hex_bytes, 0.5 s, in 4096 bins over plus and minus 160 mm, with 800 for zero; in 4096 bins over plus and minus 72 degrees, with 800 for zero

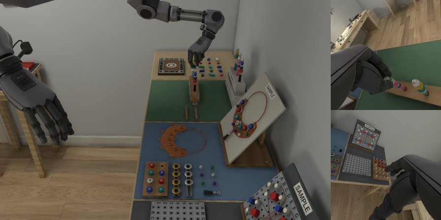R -275 403 551, 0 100 0, 87 0 -49, 96, tips 15 -12 123, 26 105 124, 5 106 125, -16 106 122, -40 102 103. L 138 617 1336, 0 100 0, 81 0 58, 8, tips 15 -36 125, 21 -59 126, 5 -59 126, -12 -43 56, -28 -40 50. Base. Camera 777, -1 55 83, 100 1 0

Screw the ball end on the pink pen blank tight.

80080080080080080000080080080080080080080080080080080080080080080080B7F98057FC80348DC1B7F786D7FF81079580080079D7FE7FF81C849804816842800800800
